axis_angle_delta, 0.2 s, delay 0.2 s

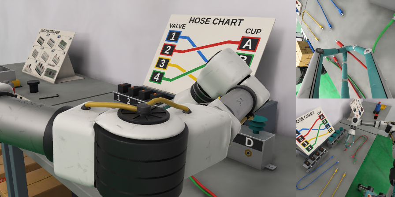R 541 -284 880, -2 65 -76, 2 -76 -65, 0, tips 0 -2 196, 6 0 200, -6 0 201. Base. Camera -21 -803 1230, 69 67 -29, 70 -71 1

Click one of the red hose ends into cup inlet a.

position: 2.3 0.7 0.1; rotation: -0.05 0.01 -1.00 25.8; gripper: 7.8; thumb: 0.0 3.2 -1.7; index: -5.1 -2.5 -3.7; middle: 5.3 -2.7 -3.8
base: 0.0 0.0 0.0
